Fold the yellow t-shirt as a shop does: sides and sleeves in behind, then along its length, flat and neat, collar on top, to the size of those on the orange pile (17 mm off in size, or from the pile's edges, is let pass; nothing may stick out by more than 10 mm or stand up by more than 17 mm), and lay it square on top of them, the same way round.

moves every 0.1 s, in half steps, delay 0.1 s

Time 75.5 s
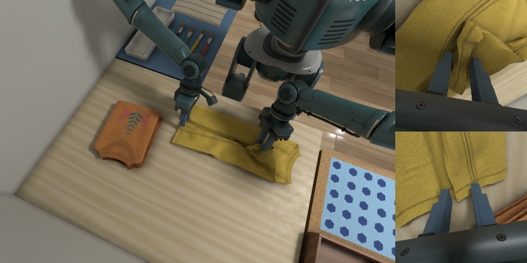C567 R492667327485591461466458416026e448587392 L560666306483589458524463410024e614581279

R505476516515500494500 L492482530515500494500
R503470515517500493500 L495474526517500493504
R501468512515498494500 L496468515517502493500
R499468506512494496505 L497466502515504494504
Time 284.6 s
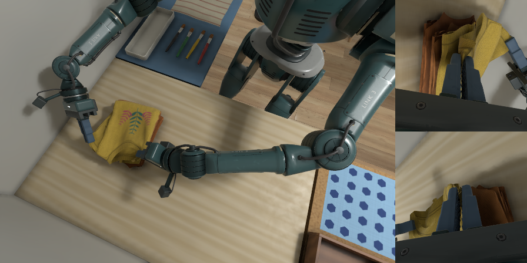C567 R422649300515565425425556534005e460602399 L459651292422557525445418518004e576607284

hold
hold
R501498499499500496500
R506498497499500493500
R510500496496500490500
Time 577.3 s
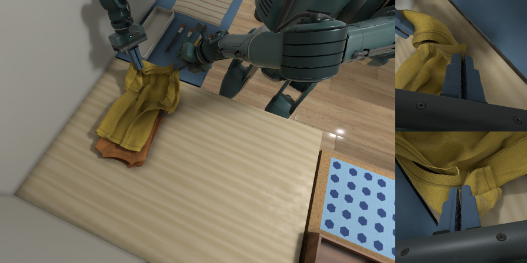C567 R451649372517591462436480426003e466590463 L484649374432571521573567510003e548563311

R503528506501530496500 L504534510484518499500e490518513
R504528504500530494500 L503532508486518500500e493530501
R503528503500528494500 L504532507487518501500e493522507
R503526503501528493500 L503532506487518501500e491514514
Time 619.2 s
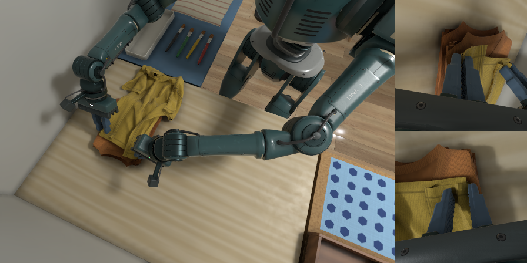C567 R425660314490588454406507533020e463614407 L456658294436576512429436530003e566607293

hold
R501504499500500500496
hold
R503504500
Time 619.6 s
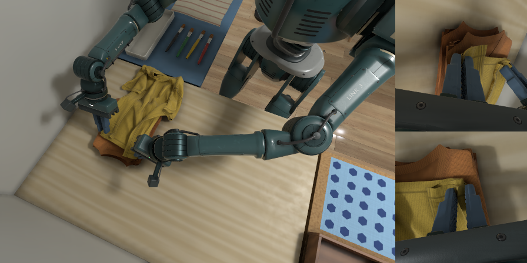C567 R425660314490588453406507533012e463614407 L456658294436576512429436530003e566607293

R503504500500500500497
R501504499500500500497
R500504500500500500497
hold
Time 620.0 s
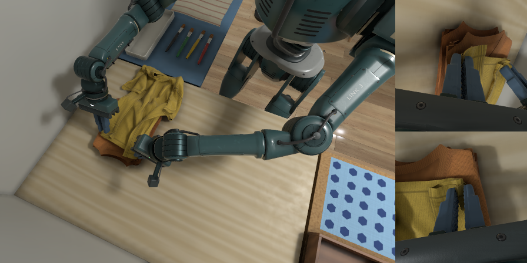C567 R425660314490588453406507533005e463615408 L456658294436576512429436530003e566607293

R500504500501500499504
R500504500501500499495
hold
hold
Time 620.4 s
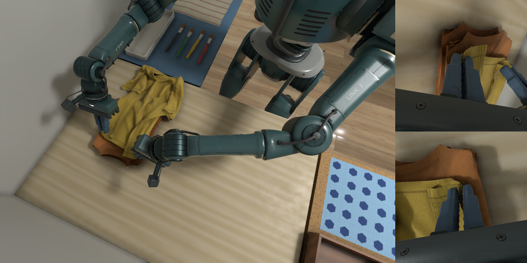C567 R425660314490588453406507533007e463615407 L456658294436576512429436530003e566607293

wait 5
R500502500
R500500500
R499494499
R497490497499500496500
R496486496496500490500
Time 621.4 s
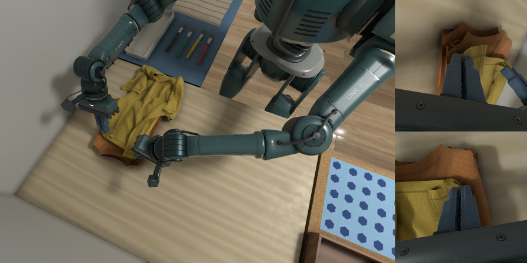C567 R426660314490588454406507533003e463614407 L456658294436576512429436530003e566607293

R496486496494500489500
R496488496496500490500
hold
hold
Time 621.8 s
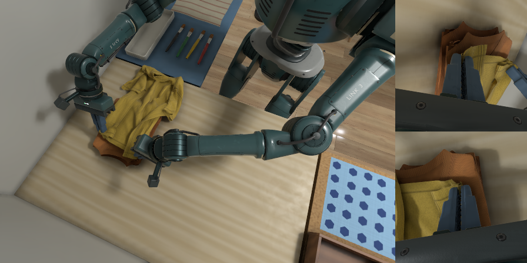C567 R425657313497587451407515533003e463613406 L456658294436576512429436530003e566607293

hold
hold
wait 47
R499500496500500497500
R497500494499500496500
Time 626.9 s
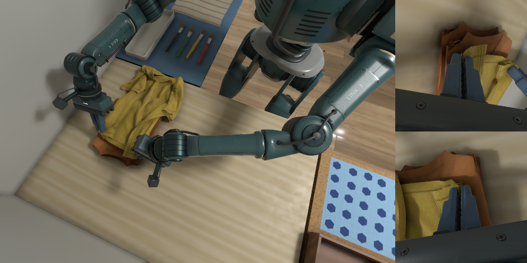C567 R425657313497587451407516533003e463613406 L456658294436576512429436530003e566607293

R494498491497500494500
R492498489496498493500
R492498486496498490500
R494500486496500490500
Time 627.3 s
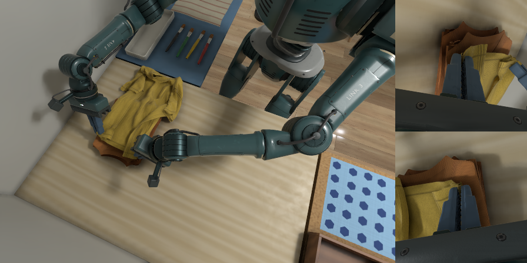C567 R424657311501586449407520532003e463612403 L456658294436576512429436530003e566607293

R493500487494500491500
R493500487494500491500
R493500487494500491500
R493500487496500490500
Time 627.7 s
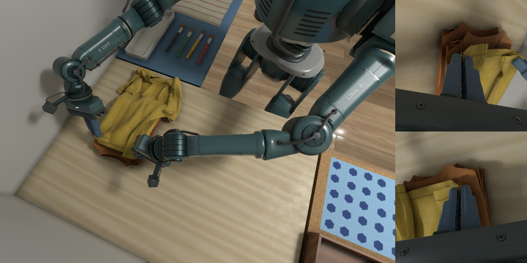C567 R422657308508584446409529531003e464611398 L456658294436576512429436530003e566607293

R493502487496500490500
R493506487494500491500
R493506490496502493500
R494504491497502494500
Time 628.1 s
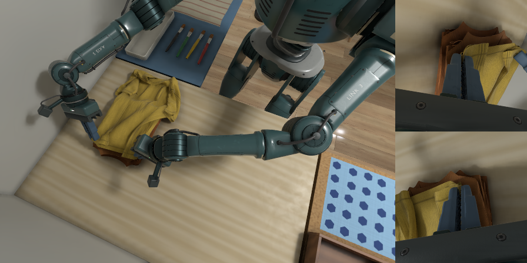C567 R421658305514581443411536530003e465608391 L456658294436576512429436530003e566607293

R496502493499500496500
R499502496499500496500
hold
hold
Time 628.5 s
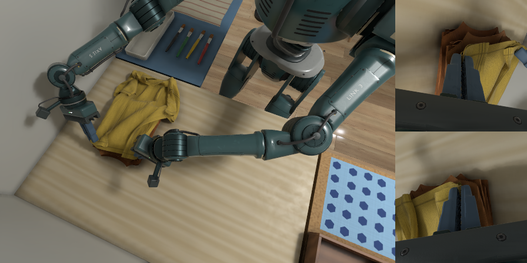C567 R420658304516580442413539529003e466605386 L456658294436576512429436530003e566607293

hold
R500502500
hold
R500500500500500500510
R500500500499500501507
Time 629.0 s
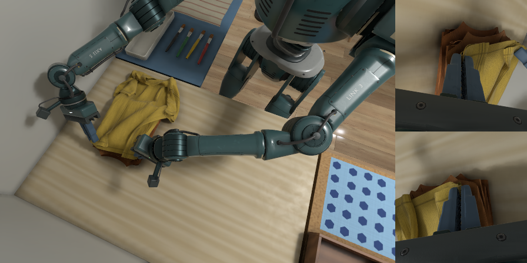C567 R420658304516580442413539530003e466605386 L456658294436576512429436530003e566607293

R499500501499500501509
hold
R496500499501500501504
R493500501501500504500
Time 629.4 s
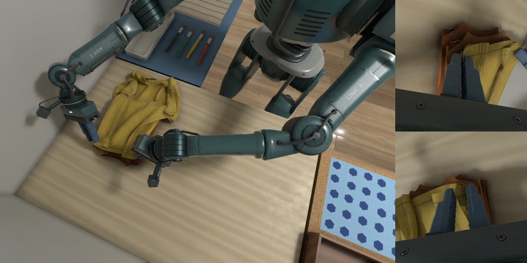C567 R420658304516580442413539529018e466606387 L456658294436576512429436530003e566607293

R487500504503498508500
R482500510504500513500
R482496507504500513500
R482496510504500513500
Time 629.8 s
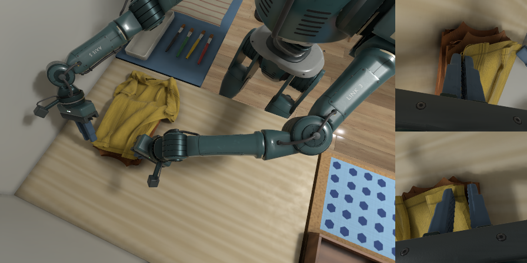C567 R417658305511582443410533530018e466605387 L456658294436576512429436530003e566607293

R483488511506498511500
R487482513507496510500
R497468514507492510504
R507458521508486509500
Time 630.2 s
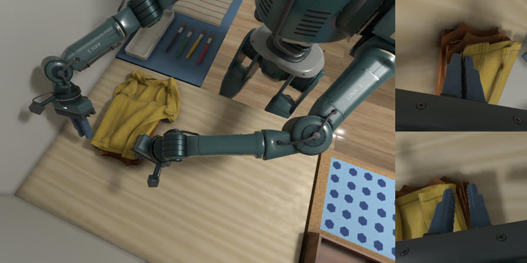C567 R414655308505585447407523529018e465604390 L456658294436576512429436530003e566607293

R510464521506486506500
R504480510
hold
R500500500
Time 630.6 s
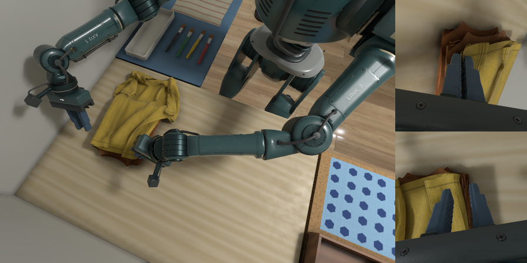C567 R415649311505587450404519523022e462604395 L456658294436576512429436530003e566607293

hold
hold
hold
R503494506503494503500
R508488514506486503504
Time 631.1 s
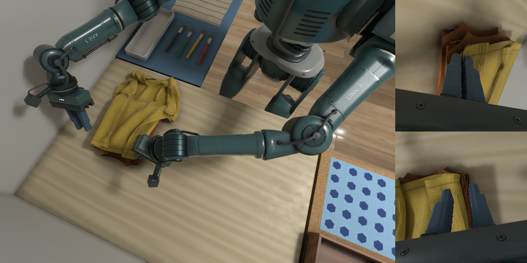C567 R415649311505587450405519523022e462603395 L456658294436576512429436530003e566607293

R514478523508478506500
R517474528510472507507
R517472534510470510500
R518474535511470509510
